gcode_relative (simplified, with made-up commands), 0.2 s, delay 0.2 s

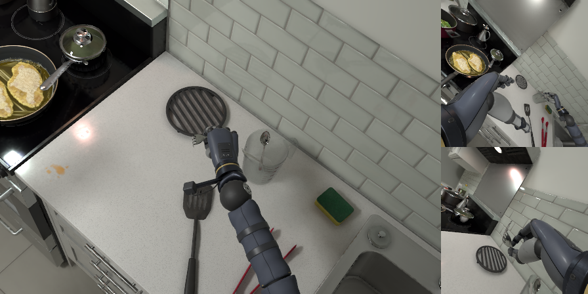R 630 -397 1165, 65 16 -74, 75 2 66, 0, tips 15 37 124, 16 54 125, 6 45 63, -10 43 56, -22 42 51. L 540 112 1337, -11 -95 -29, -97 4 25, 96, tips 15 12 123, 21 -106 124, 4 -106 125, -13 -107 122, -28 -104 102. Camera -71 -250 2300, 50 -14 -85, -7 -99 12

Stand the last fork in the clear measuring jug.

T1 G91 G1 X6.4 Y-25.0 Z11.3 A5.2 B5.3 C-2.0 S0.0
